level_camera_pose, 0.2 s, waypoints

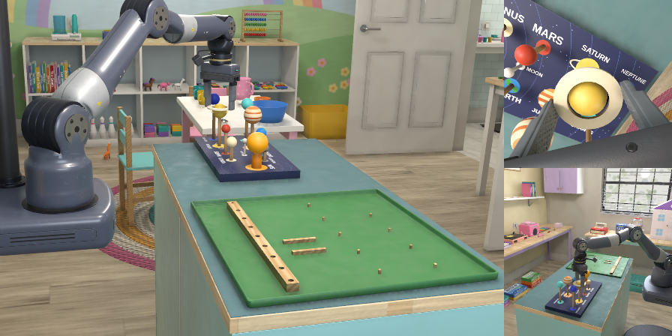R -84 371 1885, 0 100 0, -86 0 51, 73. Base. Camera 523, 1 29 96, 100 -3 0
R479593721500600500414500551073 B500500500

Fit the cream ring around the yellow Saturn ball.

R479594721500600500414500551070
